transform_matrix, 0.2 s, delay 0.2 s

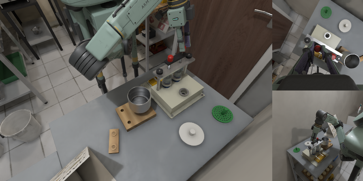R 523 144 259, 25 16 -95, 55 -83 1, 21. Base. Camera 868 -249 609, -56 27 -78, 50 86 -6
matrix: 0.795 0.551 0.254 0.523 0.527 -0.834 0.161 0.144 0.301 0.006 -0.954 0.259; gripper: 0.021
base: 0.000 0.000 0.000

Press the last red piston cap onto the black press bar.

matrix: 0.798 0.550 0.248 0.522 0.525 -0.835 0.164 0.143 0.297 0.000 -0.955 0.256; gripper: 0.000
